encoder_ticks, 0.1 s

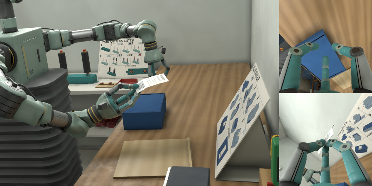R joints 80 57 -121 111 -43 -89 -8, 595 -267 254, 87 23 43, 39 21 -90, 0, tips 0 -8 146, 6 3 146, -5 3 146. L joints 91 29 -87 77 -130 106 15, 624 180 159, 15 0 -99, 99 0 15, 36, tips 0 26 147, 23 -13 146, -22 -13 147. Torso joints 345. Base. Camera 791 -1328 583, -17 94 -30, 99 14 -9
2959,2694,675,3311,1564,1038,1962,0,0,-8,146,6,3,146,-5,3,146,3086,2377,1055,2923,569,3252,2216,36,0,26,147,23,-13,146,-22,-13,147,345,0,0,2048

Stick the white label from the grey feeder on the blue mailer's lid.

2946,2638,685,3395,1698,984,1836,9,0,8,137,-12,-7,132,13,-8,132,3087,2377,1055,2922,569,3252,2215,36,0,26,147,23,-14,147,-23,-13,147,345,0,0,2048
